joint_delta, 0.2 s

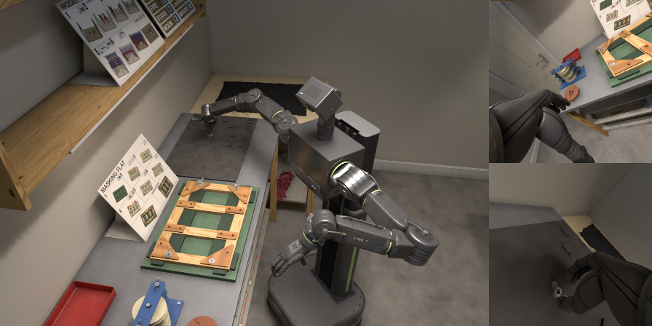R joints 66 97 -96 58 68 -63 94, 210 -813 49, 0 0 -100, -48 -88 0, 28, tips 12 19 105, 20 59 105, 5 60 105, -8 34 56, -19 34 49. L joints 155 93 -139 129 84 -70 23, 421 330 226, 0 0 -100, -96 26 0, 81, tips 13 10 103, 18 -89 104, 3 -90 105, -11 -90 102, -24 -88 86. Torso joints 723. Base. Camera 894 988 1243, -36 -72 -60, -88 47 -3

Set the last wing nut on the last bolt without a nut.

R480477470477524537515500t500500500r500499499l500500500 B500500500
